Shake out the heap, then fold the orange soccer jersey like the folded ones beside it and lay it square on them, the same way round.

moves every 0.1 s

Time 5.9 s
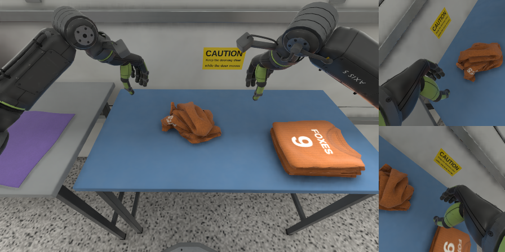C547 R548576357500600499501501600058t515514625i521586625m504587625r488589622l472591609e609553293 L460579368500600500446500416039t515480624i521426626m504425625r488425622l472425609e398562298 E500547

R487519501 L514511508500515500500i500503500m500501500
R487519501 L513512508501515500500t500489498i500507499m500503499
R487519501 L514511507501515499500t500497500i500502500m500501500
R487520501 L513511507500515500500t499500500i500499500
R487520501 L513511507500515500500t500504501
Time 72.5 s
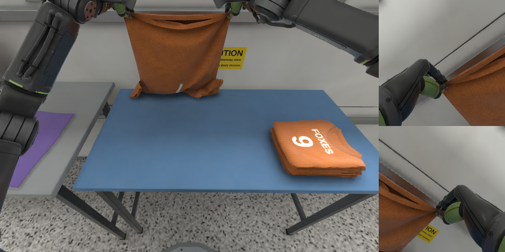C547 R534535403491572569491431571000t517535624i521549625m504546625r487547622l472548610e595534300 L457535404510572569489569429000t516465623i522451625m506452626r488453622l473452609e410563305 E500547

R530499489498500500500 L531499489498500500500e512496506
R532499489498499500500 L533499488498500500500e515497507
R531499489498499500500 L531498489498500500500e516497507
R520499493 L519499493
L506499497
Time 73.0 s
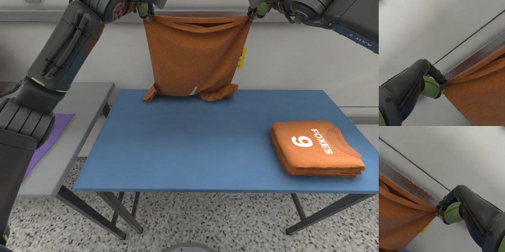C547 R549535398490574566490433573000t517535624i521549625m504546625r487547622l472548610e605535293 L472535399510574566489567427000t516465623i522451625m506452626r488453622l473452609e416562309 E500547

R498499499
hold
hold
hold
hold
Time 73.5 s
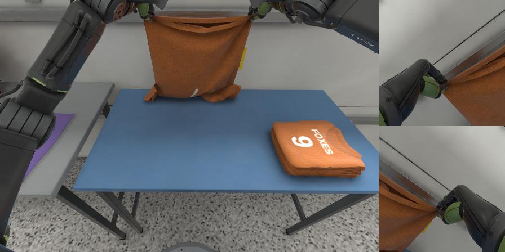C547 R549535398490574566490433574000t517535624i521549625m504546625r487547622l472548610e606535293 L472536399510574566489567426000t516465623i522451625m506452626r488453622l473452609e417562309 E500547

L499498499
hold
hold
hold
R499498498
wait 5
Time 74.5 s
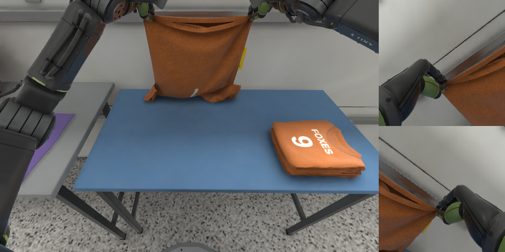C547 R549535398490574566490433574000t517535624i521549625m504546625r487547622l472548610e606535293 L472535399510574566489567426000t516465623i522451625m506452626r488453622l473452609e417562309 E500547

R499487498 L500498498
R498476497501501499500 L500498497
R498472496502501499500 L501498495
R498475495 L500499495
R499477495501500500500 L500499495
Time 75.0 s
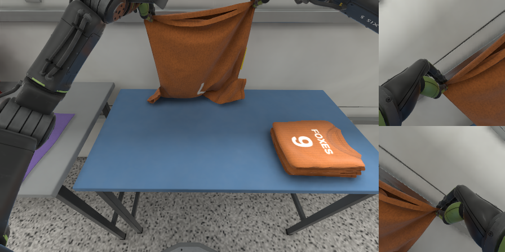C547 R548526397492573568490432573000t517535624i521549625m504546625r487547622l472548610e604530293 L472535398510574566489567427000t516465623i522451625m506452626r488453622l473452609e416562309 E500547

R499482494501500500500 L500499494
R499486493 L500499493
R499491492501500500500 L500499492
R499495490 L500499490
R500498488500500500500 L500499489
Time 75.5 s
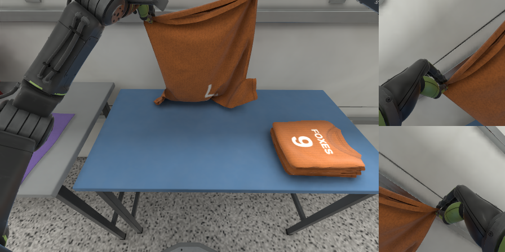C547 R548519394491572569490431572000t516535624i521549625m504546625r487547622l472548610e605528291 L472535394510574566489567426000t516465623i522451625m506452626r488453622l473452609e415563308 E500547

R501500485499500500500 L500499487499500500500
R500501481498500500500 L500498484498500501500
R500501479 L500498482498500501500
R500501477498500499500 L499498480498500500500
R500503477497500499500 L499499480497500500500
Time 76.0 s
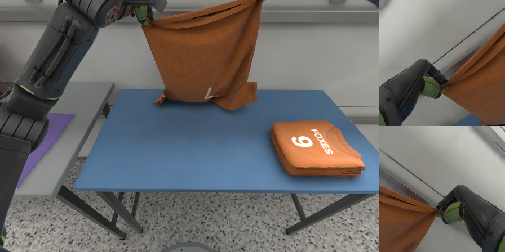C547 R548520384492574567490433573000t516535624i521549625m504546625r487547622l472548610e609528287 L472535386509576564489565425000t516465623i522451625m506452626r488453622l473452609e413563307 E500547

R500503478497500500500 L499498481497500500500
R500504479497500500500 L500498482497500500500
R500504481497500499500e506496491 L500499483
R499505484 L499500484498500501500
R499506485498500500500 L498501485498500501500
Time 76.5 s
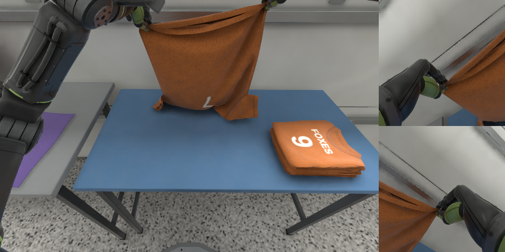C547 R548523374492577563490436576000t516535624i521549625m504546625r487547622l472548610e613527282 L472536377509579561489561422000t516465623i522451625m506452626r488453622l473452609e411563306 E500547

R499510486497500500500 L498501486498500500500
R499512487497500499500 L498503486498500500500
R498515487497500499500 L498505486498500500500
R498517487497500500500 L497506486498500500500
R498518488497500500500 L497507487498500501500e493501496
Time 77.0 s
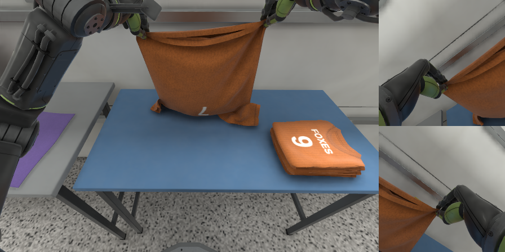C547 R548531367493580559490440579000t516535624i521549625m504546625r487547622l472548610e616530280 L471538370509581558489559420000t516465623i522451625m506452626r488453622l473452609e408564305 E500547

R497519489497500499500 L496508487498500501500
R497521490497500499500 L496508488498500500500
R497521491496500500500 L496508489498500500500
R498512494 L498505493
hold
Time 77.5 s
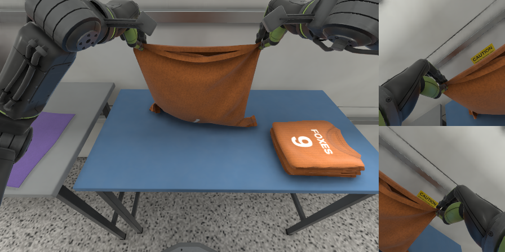C547 R547542362493583555490445583000t516535624i521549625m504546625r487547622l472548610e618533279 L470543364508583556488556418000t516465623i522451625m506452626r488453622l473452609e405566303 E500547

hold
hold
hold
hold
R499499499
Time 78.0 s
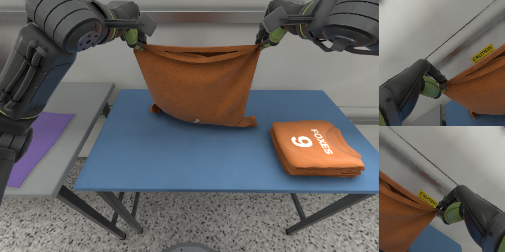C547 R547542362493583555489445583000t516535624i521549625m504546625r487547622l472548610e618533279 L470543364508583556488556418000t516465623i522451625m506452626r488453622l473452609e405566303 E500547

hold
hold
hold
hold
L499499498
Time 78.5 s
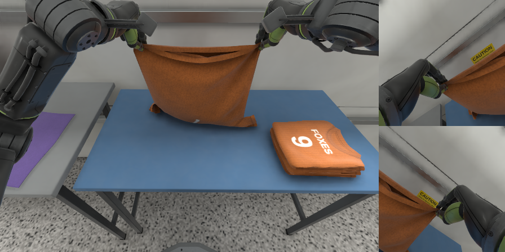C547 R547542362493583555489445583000t516535624i521549625m504546625r487547622l472548610e618533279 L470543364508583556488556418000t516465623i522451625m506452626r488453622l473452609e405566303 E500547

hold
hold
hold
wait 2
R499507491497498499500 L499506491496502500500
R498515483494496499500 L498514482493504501500
